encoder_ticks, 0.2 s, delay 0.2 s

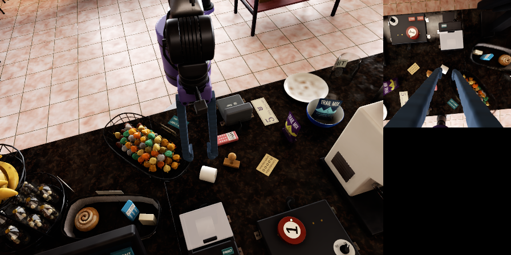R joints 41 39 75 -1 66 1, 636 -536 1141, 0 -2 -100, -67 -74 1, 46. Torso joints 249. Camera 957 -818 1847, -46 38 -80, 72 69 -9
2516,2489,2899,2038,2799,2061,46,249

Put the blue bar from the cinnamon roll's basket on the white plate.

2587,2544,2789,2037,2853,2151,46,249
